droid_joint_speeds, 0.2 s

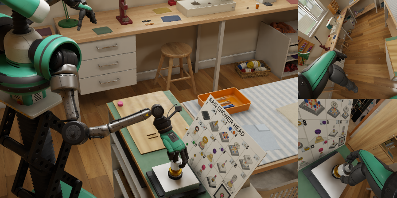R joints -30 29 61 104 11 -88 56, 126 -711 135, -1 2 -100, -19 -98 -1, 49, tips 15 15 124, 24 79 126, 6 79 125, -10 40 62, -21 39 55. L joints 77 35 -53 117 54 -108 62, 454 88 404, 0 0 -100, -100 0 0, 96, tips 15 12 123, 21 -106 124, 4 -106 125, -13 -107 122, -28 -104 102. Torso joints 389. Base. Camera -844 -1313 1189, 66 50 -56, 61 -80 0

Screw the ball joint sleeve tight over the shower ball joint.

[-0.54, -0.12, 0.36, -0.03, 1.32, 1.03, -1.89, 0.49, 0.000, 0.000, 0.000, 0.000, 0.000, 0.000, 0.000, 0.000, 0.000, 0.000, -0.001, 0.007, -0.003, 0.006, 0.007, 0.00, -0.01, -0.01, -0.03, -0.01, 0.01, -0.01, 0.00, 0.000, 0.000, 0.000, 0.000, 0.000, 0.000, 0.000, 0.000, 0.000, 0.000, 0.000, 0.000, 0.000, 0.000, 0.000, 0.000, 0.000, 0.000, 0.00]
